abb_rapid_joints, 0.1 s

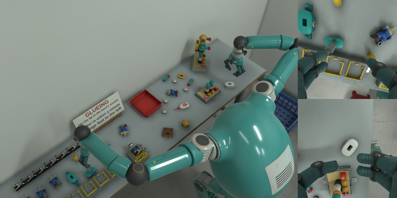R joints 103 114 -60 133 -69 89 47, 358 -345 120, -1 -1 -100, -100 1 1, 29, tips 0 -24 130, 12 23 131, -12 22 130. L joints 117 110 -87 77 -74 92 -83, 448 601 126, 0 -2 -100, 23 -97 2, 70, tips 0 44 146, 12 -43 146, -12 -43 146. Torso joints 338. Base. Camera -266 797 1475, 47 -38 -80, -65 -76 -3
T_ROB_R: MoveAbsJ [103.4,114.2,-60.0,133.2,-68.5,88.8,47.3], vmax, fine, tool0;
T_ROB_R: g_MoveTo 29.1;
T_ROB_R: Set_thumb [0.0,-23.6,129.7];
T_ROB_R: Set_index [11.5,23.0,131.0];
T_ROB_R: Set_middle [-11.5,22.3,130.5];
T_ROB_L: MoveAbsJ [116.8,110.4,-87.1,77.5,-74.1,92.4,-83.3], vmax, fine, tool0;
T_ROB_L: g_MoveTo 70.3;
T_ROB_L: Set_thumb [0.0,44.1,145.6];
T_ROB_L: Set_index [11.5,-43.3,146.4];
T_ROB_L: Set_middle [-11.5,-43.4,146.5];
Set_torso [337.6];
Set_base [0.0,0.0,0.0];

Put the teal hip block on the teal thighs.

T_ROB_R: g_MoveTo 29.3;
T_ROB_R: Set_thumb [0.0,-24.2,129.8];
T_ROB_R: Set_index [11.5,23.4,131.0];
T_ROB_R: Set_middle [-11.5,21.9,130.4];
T_ROB_L: MoveAbsJ [115.1,109.4,-87.0,70.4,-74.2,92.3,-93.2], vmax, fine, tool0;
T_ROB_L: g_MoveTo 70.6;
T_ROB_L: Set_thumb [0.0,44.2,145.5];
T_ROB_L: Set_index [11.5,-43.7,146.5];
T_ROB_L: Set_middle [-11.5,-43.7,146.5];
Set_base [0.0,0.1,0.0];
